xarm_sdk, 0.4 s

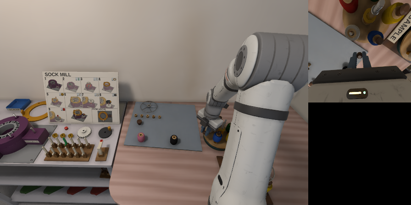R 502 -95 101, 0 0 -100, -80 -60 0, 16. Base. Camera 8 152 721, 76 2 -65, 3 -100 0
arm.set_servo_cartesian([501.7, -95.2, 100.7, 180.0, -0.1, -53.4])
arm.set_gripper_position(124)
base.move(0.0, 0.0, 0.0)

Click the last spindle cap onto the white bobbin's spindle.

arm.set_servo_cartesian([532.6, -120.8, 139.4, 180.0, 0.0, -35.8])
arm.set_gripper_position(67)
